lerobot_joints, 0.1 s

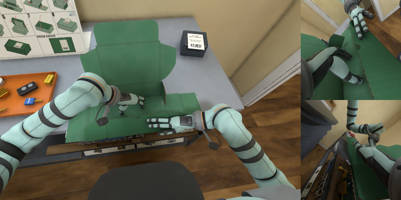R joints -2 32 -12 134 96 -78 -26, 303 -104 811, 10 41 -91, 19 89 42, 24, tips 46 87 62, 23 120 82, 2 126 88. L joints 45 34 -42 121 82 -91 24, 391 17 834, 1 0 -100, -27 96 0, 68, tips 12 1 104, 17 -80 105, 3 -80 104. Torso joints 199. Base. Head -8 50. Camera 156 -11 1303, 50 -9 -86, -14 -99 2
{"right_j1.pos": -1.6, "right_j2.pos": 32.1, "right_j3.pos": -11.6, "right_j4.pos": 134.2, "right_j5.pos": 95.8, "right_j6.pos": -78.1, "right_j7.pos": -25.5, "right_grip.pos": 30, "right_thumb_x.pos": 46.4, "right_thumb_y.pos": 87.1, "right_thumb_z.pos": 62.3, "right_index_x.pos": 22.8, "right_index_y.pos": 120.4, "right_index_z.pos": 81.5, "right_middle_x.pos": 2.2, "right_middle_y.pos": 126.5, "right_middle_z.pos": 88.3, "left_j1.pos": 45.0, "left_j2.pos": 34.1, "left_j3.pos": -42.2, "left_j4.pos": 121.3, "left_j5.pos": 82.0, "left_j6.pos": -90.9, "left_j7.pos": 24.4, "left_grip.pos": 84, "left_thumb_x.pos": 12.3, "left_thumb_y.pos": 1.0, "left_thumb_z.pos": 104.2, "left_index_x.pos": 17.3, "left_index_y.pos": -79.8, "left_index_z.pos": 105.0, "left_middle_x.pos": 2.8, "left_middle_y.pos": -79.5, "left_middle_z.pos": 104.1, "t1.pos": 199.4, "forward.pos": 0.0, "left.pos": 0.0, "turn_left.pos": 0.0, "pan.pos": -8.0, "tilt.pos": 49.5}

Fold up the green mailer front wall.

{"right_j1.pos": -6.3, "right_j2.pos": 28.3, "right_j3.pos": -10.2, "right_j4.pos": 131.1, "right_j5.pos": 102.2, "right_j6.pos": -75.3, "right_j7.pos": -37.4, "right_grip.pos": 21, "right_thumb_x.pos": 47.2, "right_thumb_y.pos": 87.5, "right_thumb_z.pos": 62.6, "right_index_x.pos": 22.1, "right_index_y.pos": 120.4, "right_index_z.pos": 81.7, "right_middle_x.pos": -2.1, "right_middle_y.pos": 112.6, "right_middle_z.pos": 99.7, "left_j1.pos": 44.0, "left_j2.pos": 34.0, "left_j3.pos": -42.3, "left_j4.pos": 120.7, "left_j5.pos": 81.2, "left_j6.pos": -90.1, "left_j7.pos": 22.9, "left_grip.pos": 84, "left_thumb_x.pos": 12.9, "left_thumb_y.pos": 0.4, "left_thumb_z.pos": 104.5, "left_index_x.pos": 17.3, "left_index_y.pos": -80.0, "left_index_z.pos": 105.0, "left_middle_x.pos": 3.2, "left_middle_y.pos": -79.6, "left_middle_z.pos": 105.6, "t1.pos": 198.7, "forward.pos": 0.0, "left.pos": 0.0, "turn_left.pos": 0.0, "pan.pos": -7.9, "tilt.pos": 49.5}
